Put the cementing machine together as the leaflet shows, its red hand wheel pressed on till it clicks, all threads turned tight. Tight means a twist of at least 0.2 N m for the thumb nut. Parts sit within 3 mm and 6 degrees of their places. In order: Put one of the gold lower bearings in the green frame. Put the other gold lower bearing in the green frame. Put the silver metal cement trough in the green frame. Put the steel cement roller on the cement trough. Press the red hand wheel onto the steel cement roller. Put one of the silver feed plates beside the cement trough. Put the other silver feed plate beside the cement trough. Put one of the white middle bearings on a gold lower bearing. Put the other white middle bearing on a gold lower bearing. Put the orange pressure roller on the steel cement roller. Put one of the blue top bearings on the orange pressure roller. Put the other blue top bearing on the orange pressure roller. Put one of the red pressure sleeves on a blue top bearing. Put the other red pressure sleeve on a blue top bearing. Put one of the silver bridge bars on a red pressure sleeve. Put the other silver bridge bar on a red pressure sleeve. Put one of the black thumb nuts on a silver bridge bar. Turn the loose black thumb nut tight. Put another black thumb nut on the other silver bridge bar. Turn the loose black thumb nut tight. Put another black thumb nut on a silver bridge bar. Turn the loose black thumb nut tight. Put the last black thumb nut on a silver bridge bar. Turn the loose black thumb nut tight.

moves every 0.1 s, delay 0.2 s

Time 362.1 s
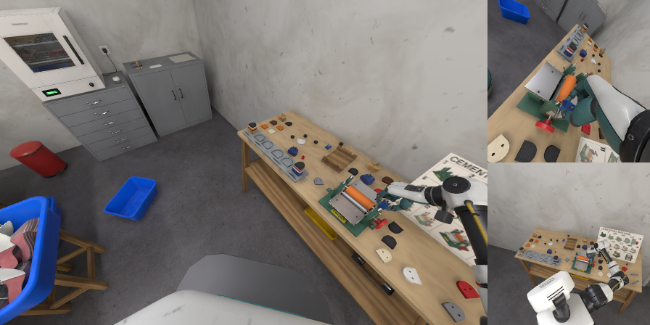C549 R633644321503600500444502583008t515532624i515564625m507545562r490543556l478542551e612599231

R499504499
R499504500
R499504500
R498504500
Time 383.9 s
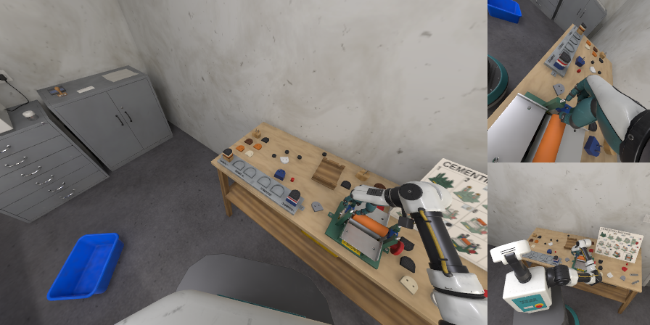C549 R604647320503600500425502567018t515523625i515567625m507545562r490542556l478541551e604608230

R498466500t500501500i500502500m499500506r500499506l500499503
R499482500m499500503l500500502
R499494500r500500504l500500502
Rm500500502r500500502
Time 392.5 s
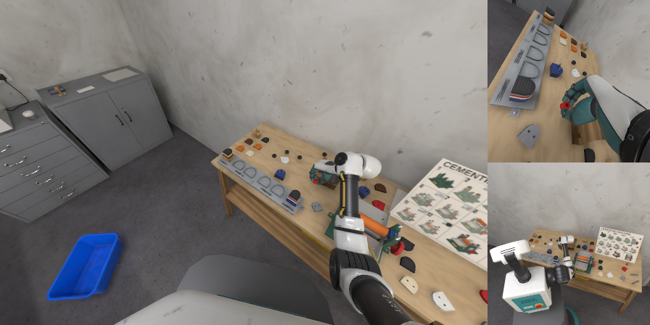C549 R584649351500600500446500584009t516533624i523559625m506555625r490542556l478542551e571622262

R534472454499487501500
R534472454499487501500
R534475455500487501500
R531482458500487501500
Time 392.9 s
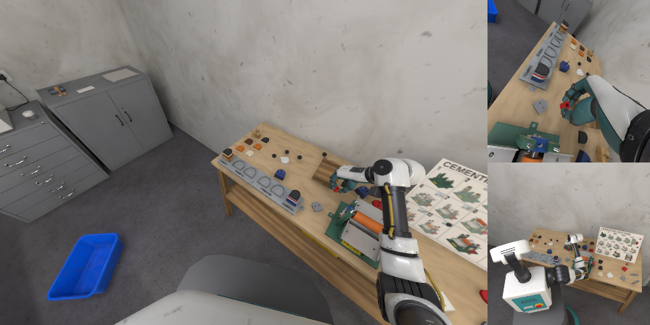C549 R597639334501600500433501574009t516533624i523559625m506555625r490542556l478542551e593615246

R522501470500491501500
R511519484
R502526495
R500520500499500500500
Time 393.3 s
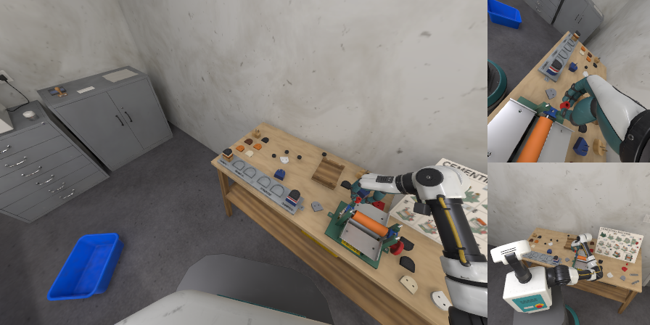C549 R606638322500600500424500565009t516533624i523559625m506555625r490542556l478542551e606606234

R499511500
R500504500
hold
hold
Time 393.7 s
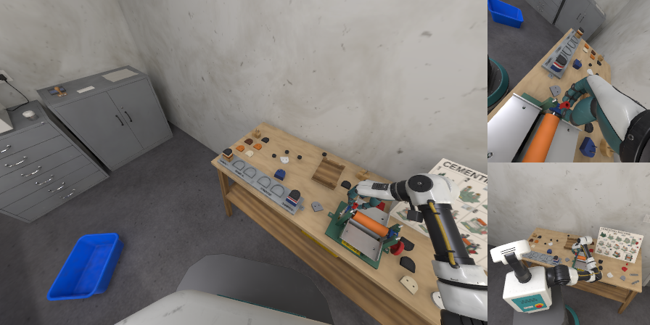C549 R606644322500600499424500565009t516533624i523559625m506555625r490542556l478542551e604608234

hold
Rt500513496r500501500
hold
hold
R499499500501500500500
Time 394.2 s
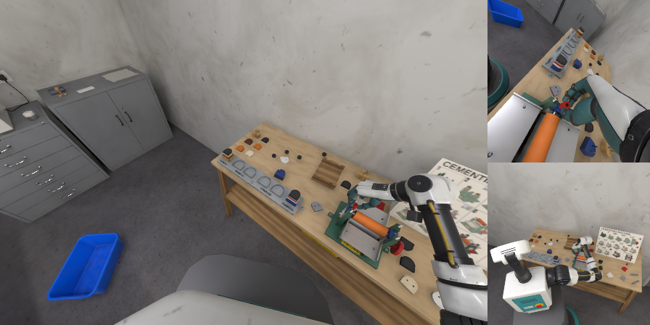C549 R606644322500600499424500565009t515533624i523559625m506555625r490543556l478542551e604608234

R499501501502500502500
R499503501
R499504501
R498505500
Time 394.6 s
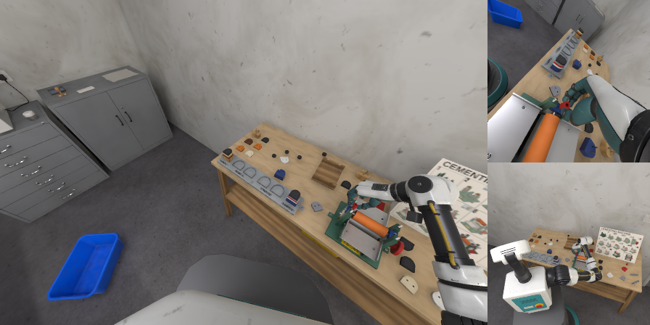C549 R606645322498600501424498565009t515533624i523559625m506555625r490543556l478542551e604608233

R498505500
R499505500
R499504500
R500504499
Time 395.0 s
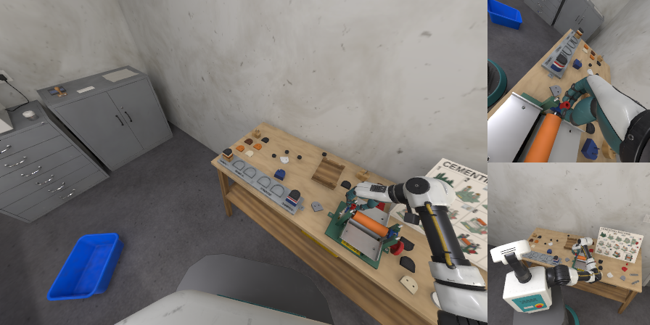C549 R606648323498600501424498565009t515533624i523559625m506555625r490543556l478542551e603609234

R500506499
R499498500
R500496501
hold
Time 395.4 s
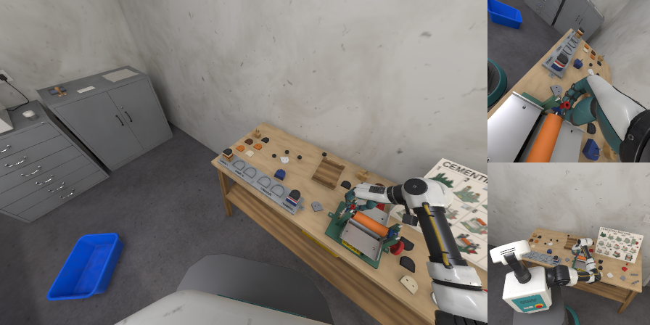C549 R606649323498600501424498565009t515533624i523559625m507556625r490543556l478542551e603610234

hold
hold
hold
hold
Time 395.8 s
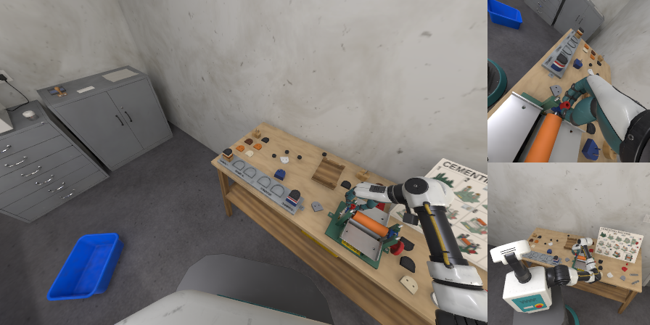C549 R606648323498600501424498565009t515533624i523559625m507556625r490543556l478542551e603609234

R500498499501500500500
R500498498502500500500
R500499498
R500502498
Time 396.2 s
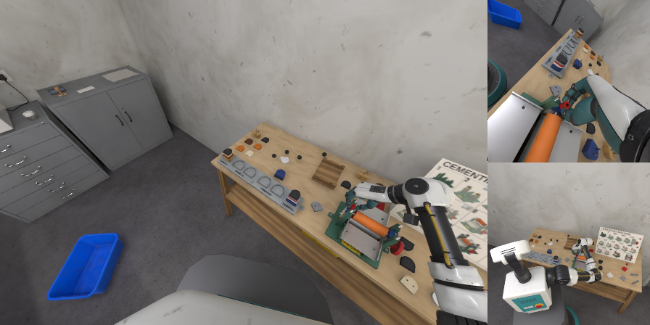C549 R606648322498600502424497565009t515533624i523559625m507556625r490543556l478542551e604609233

R499504499
R500505499
R500506499
R501505500
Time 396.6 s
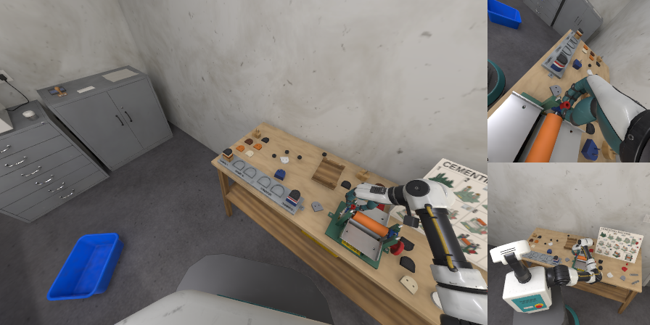C549 R606649322498600503424496565009t515533624i523559625m507556625r490543556l478542551e604609232

R500505500
R499499500500500500500
R500498500
hold
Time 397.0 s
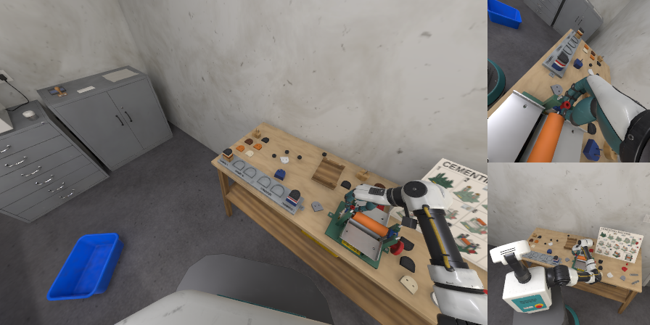C549 R606650322498600503424496565009t514533624i523559625m507556625r490543556l478542551e603609233

hold
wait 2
Rt502512496i499493498
R500499501500501499500t501506498i500497499m500497499
Rt500499500i500501500m500501500
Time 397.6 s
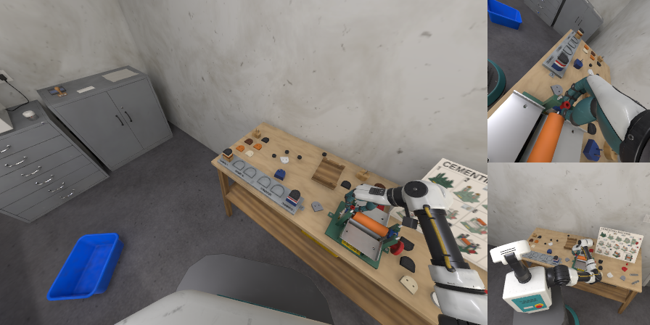C549 R606650322498600503424496564009t514533624i523559625m507556625r490543556l478542551e603609232

Rt500497500i500502500m500502500
Rt500496500i499504500m500504500
Rt500493500i500507500m500510499r500499502l500499501
Rt500495500i500506500m499511499r500497504l501497503
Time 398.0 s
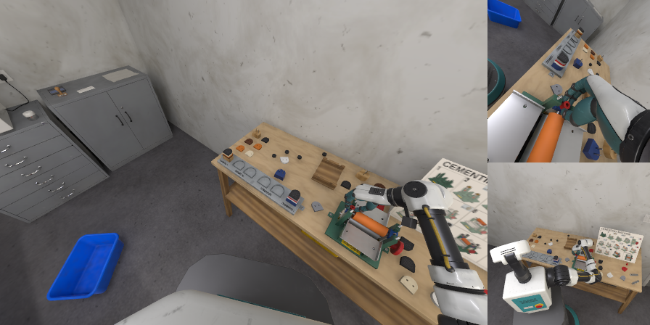C549 R607650322498600503424497565014t515531624i524561625m507559626r490543556l478542551e603609232

Rm499508500r500497505l500498505
Rt500497501m500502500r500499506l500499503
R499494499t500497501m500498500r500500504l500500502
R499486499t500497501m500498500r500501503l501500502
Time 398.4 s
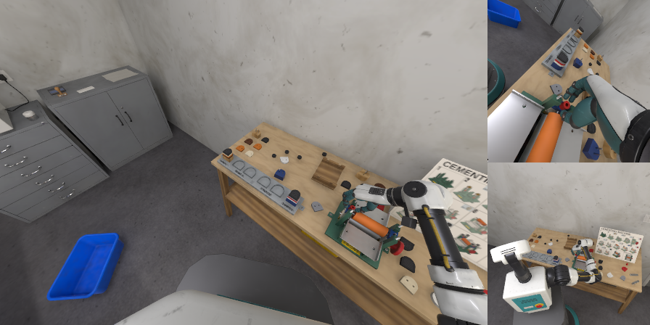C549 R606650322498600503424497565025t515528623i524567625m506569625r490540561l478539555e603609232

R499476499t500497501r500500502
R499469500t500500501r500500502
R502462503499502500500t500501500l500500502
R507457507499505500500r500500501
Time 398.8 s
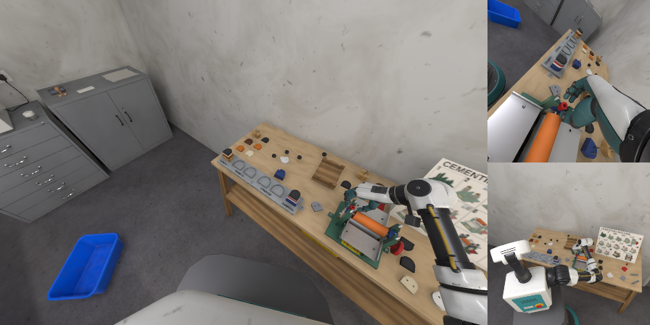C549 R606644322498600503424497565028t515525625i524567625m506567625r490541565l479539557e606606231

R507463508499505500500l500500502
hold
R500494501
hold
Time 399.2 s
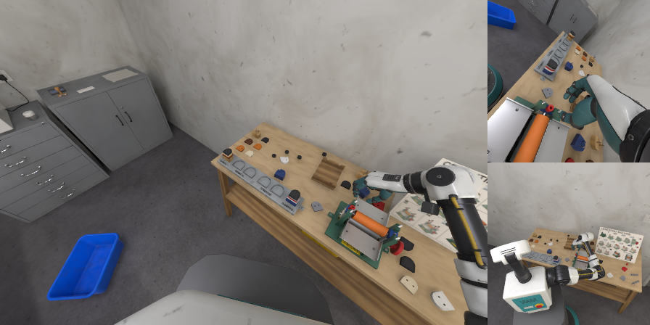C549 R609630324499600502428498569026t515526625i524567625m506567625r490540566l479539559e610601234

hold
hold
B499495498
B498488495
B496480492
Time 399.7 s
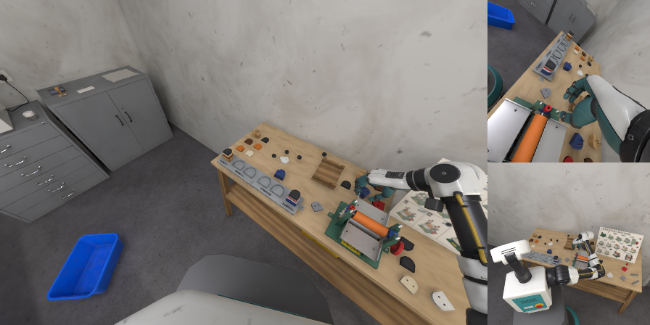C549 R609630324499600502428498569026t515526625i524567625m506567625r490540566l479539559e611601234

B495474490
B493467488
B492462486
B491459484
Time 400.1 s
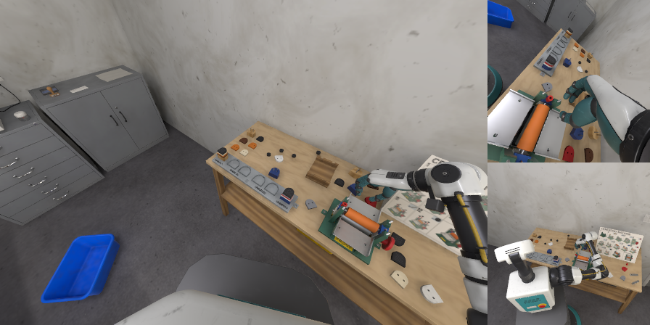C549 R610630324499600502428498569026t515526625i524567625m506567625r490540566l479539559e613600232

B491458483
B492458483
B492459484
B492462485
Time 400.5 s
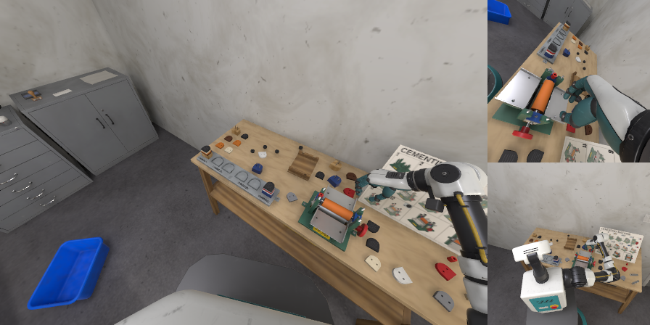C549 R609630324499600502428498569026t515526625i524567625m506567625r490540566l479539559e612601233

B493468487
B495474489
B496481492
B497488496
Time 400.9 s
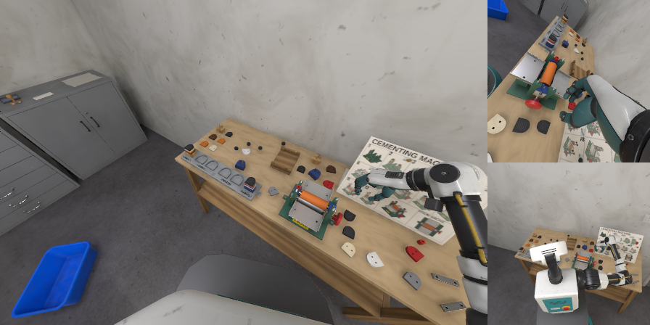C549 R608630325498600502428497569026t515526625i524567625m506567625r490540566l479539559e610601234

B499494498
B500494498
B500487495
B499479492
